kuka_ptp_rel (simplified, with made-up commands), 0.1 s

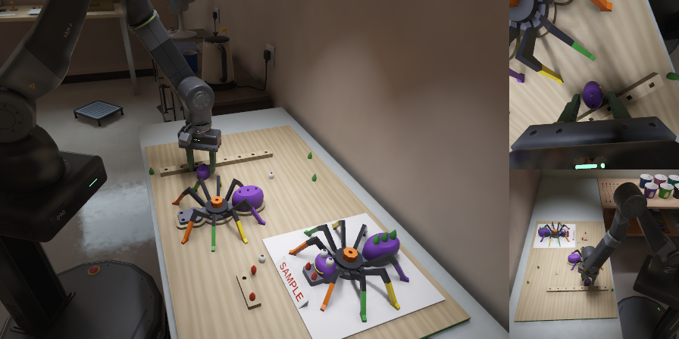R joints -39 48 104 0 28 -51, 421 213 840, 0 0 -100, -100 -1 0, 52. Torso joints 503. Base. Camera 708 -548 1399, -14 81 -57, 98 19 2

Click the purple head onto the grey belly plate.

GRIP(12.3)
